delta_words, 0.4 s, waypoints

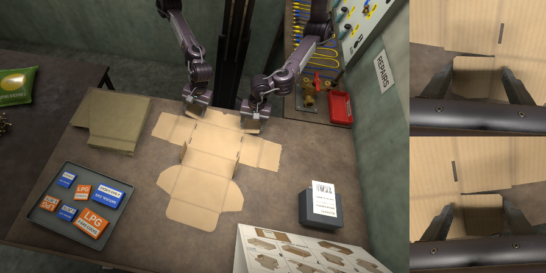R -22 822 582, -13 98 -13, -95 -9 31, 72. L 223 821 508, 5 98 -17, -96 9 28, 71. Base. Camera 857, 3 87 48, 100 -3 0

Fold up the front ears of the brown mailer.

R left 15 down 7 away 5 tipnear 2 ccw 1 tipright 7 close 2 L right 14 down 9 near 3 tipaway 2 cw 1 tipleft 7 close 2 B500500500
